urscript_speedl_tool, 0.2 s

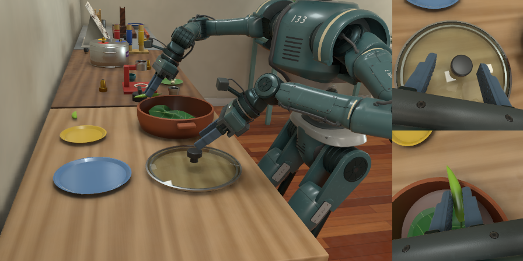R -138 359 1192, -50 85 -16, -29 1 96, 16. L 35 371 853, -71 69 13, 18 0 98, 60. Base. Camera 466, 2 38 93, 100 -5 0

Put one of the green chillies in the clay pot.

speedl(in_tool([-0.094, -0.078, -0.037, 0.35, 0.00, -0.58]), a=5) # right
rq_move(232) # right
speedl(in_tool([0.000, 0.000, 0.000, 0.00, 0.00, 0.00]), a=5) # left
rq_move(116) # left
set_base([0.000, 0.000, 0.00])
